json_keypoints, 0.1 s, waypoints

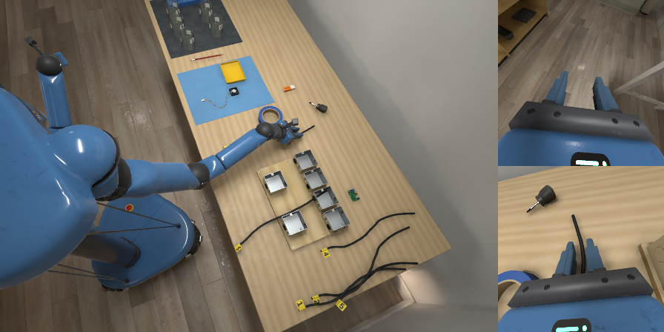R 727 -505 21, 68 -46 -57, -56 -83 0, 22. L 377 506 162, 35 74 -57, 91 -42 0, 48. Base. Camera 35 -594 1048, 38 17 -91, 52 -85 6
{"right": {"points": [644.5, -450.3, 88.9, 738.5, -487.8, 21.0, 714.8, -522.9, 20.8]}, "left": {"points": [335.9, 416.3, 230.1, 408.5, 491.3, 161.7, 346.5, 520.0, 161.6]}, "base": [0.0, 0.0, 0.000]}

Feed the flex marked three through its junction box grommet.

{"right": {"points": [645.7, -450.9, 87.5, 739.9, -488.4, 19.9, 716.0, -523.4, 19.3]}, "left": {"points": [334.9, 417.2, 231.2, 408.1, 490.9, 162.1, 346.6, 520.5, 162.3]}}
